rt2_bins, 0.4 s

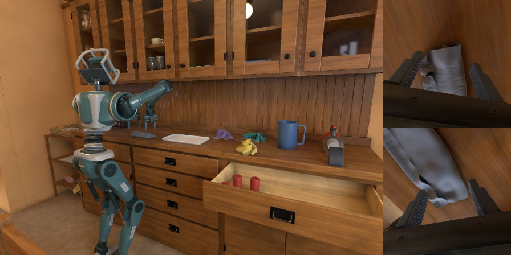R 438 -24 260, 10 20 -97, 93 -38 2, 66. L 438 177 258, 11 22 -97, 93 -38 2, 76. Base. Camera -770 -1289 599, 80 56 -20, 57 -82 -3

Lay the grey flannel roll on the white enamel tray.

0 134 129 125 103 140 175 103 135 127 126 101 141 175 78 128 128 128
